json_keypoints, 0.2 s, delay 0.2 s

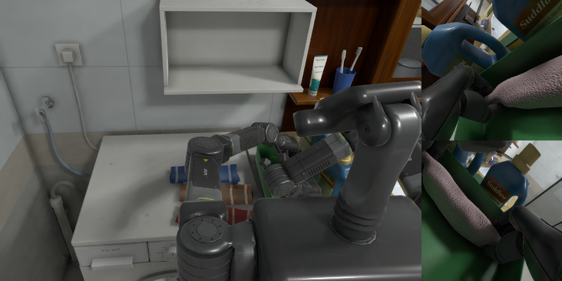R 402 -122 31, 8 -20 -98, 35 -91 22, 8, tips 13 32 125, 22 56 126, 4 53 127, -13 48 122, -27 49 109. L 620 -123 35, 24 -13 -96, -26 95 -19, 5, tips 22 -31 125, 21 -53 126, 4 -49 126, -13 -47 121, -28 -49 109. Base. Camera -301 249 786, 81 -7 -58, -6 -100 3
{"right": {"points": [392.6, -97.9, 148.0, 397.5, -109.5, 27.9, 407.3, -134.8, 34.0], "thumb": [12.9, 31.9, 124.9], "index": [21.7, 56.1, 125.7], "middle": [3.9, 53.2, 126.9], "ring": [-12.8, 47.8, 122.1], "little": [-27.5, 49.2, 109.5]}, "left": {"points": [591.2, -106.9, 150.9, 616.4, -111.0, 33.0, 622.8, -134.6, 37.8], "thumb": [22.3, -30.8, 124.6], "index": [21.4, -52.6, 126.3], "middle": [4.3, -48.8, 126.1], "ring": [-12.7, -46.9, 121.3], "little": [-27.5, -48.8, 109.4]}, "base": [0.0, 0.0, 0.000]}

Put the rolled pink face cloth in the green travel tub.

{"right": {"points": [392.6, -98.0, 147.7, 397.2, -108.9, 27.4, 407.6, -135.6, 33.8], "thumb": [14.9, 28.9, 123.9], "index": [20.7, 66.1, 125.7], "middle": [3.9, 66.2, 125.9], "ring": [-13.8, 63.8, 123.1], "little": [-29.5, 65.2, 110.5]}, "left": {"points": [591.1, -106.3, 150.6, 616.1, -109.3, 32.5, 623.1, -135.2, 37.8], "thumb": [15.3, -27.8, 123.6], "index": [21.4, -63.6, 126.3], "middle": [3.3, -62.8, 126.1], "ring": [-13.7, -63.9, 123.3], "little": [-29.5, -64.8, 110.4]}, "base": [0.1, -0.1, 0.000]}
